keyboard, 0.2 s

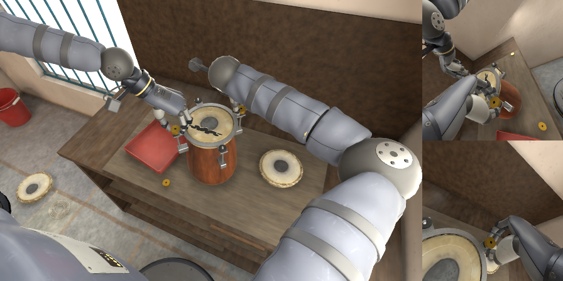R 69 495 487, 0 100 0, 60 0 80, 20, tips 15 28 124, 24 64 125, 7 63 125, -10 40 61, -21 40 55. L -122 495 416, 0 100 0, -99 0 12, 19, tips 14 -28 124, 24 -63 125, 6 -62 125, -10 -40 62, -21 -40 56. Base. Camera 789, -3 80 60, 100 4 0

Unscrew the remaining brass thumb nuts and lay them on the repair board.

R> f1 q10 x15 ring 0 0 -3 little 0 0 -2 L> f1 s1 q10 x15 thumb 1 0 0 ring 0 0 -2 little -1 1 -1
